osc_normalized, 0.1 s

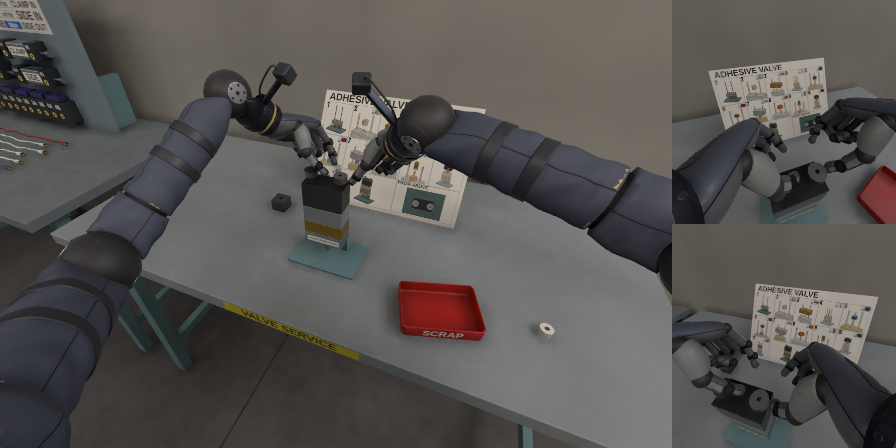R 671 130 225, 7 57 -82, 99 -12 0, 23, tips 13 21 124, 15 72 125, 7 44 75, -10 40 66, -22 39 60. L 678 195 226, -8 -57 -82, -99 12 1, 20, tips 18 -23 124, 15 -72 125, 7 -43 75, -10 -40 66, -21 -38 59. Base. Head 16 39. Camera 135 20 537, 75 22 -63, 28 -96 0

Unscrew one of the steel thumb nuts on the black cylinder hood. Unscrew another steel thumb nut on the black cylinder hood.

[-0.068, 0.035, 0.000, 0.000, 0.000, 0.000, 0.63, 0.007, -0.010, 0.001, 0.000, 0.000, 0.000, 0.000, 0.000, 0.000, 0.000, 0.000, 0.000, 0.000, 0.000, 0.000, -0.068, 0.031, 0.002, 0.000, 0.000, 0.000, 0.63, -0.012, 0.014, 0.000, 0.000, 0.000, 0.000, 0.000, 0.000, 0.000, 0.000, 0.000, 0.000, 0.000, 0.000, 0.000, 0.000, 0.000, 0.000, 0.000, 0.000]
